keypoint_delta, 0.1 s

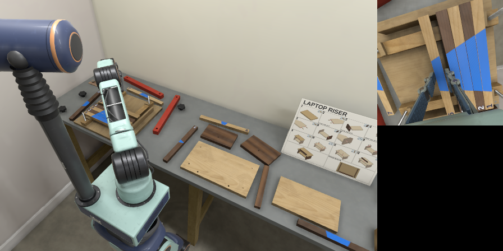R -404 923 1135, 0 100 0, -48 0 -88, 30. Base. Camera 991, 1 68 73, 100 -2 0

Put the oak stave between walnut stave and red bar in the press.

R501493499505500509495500491 B500500500
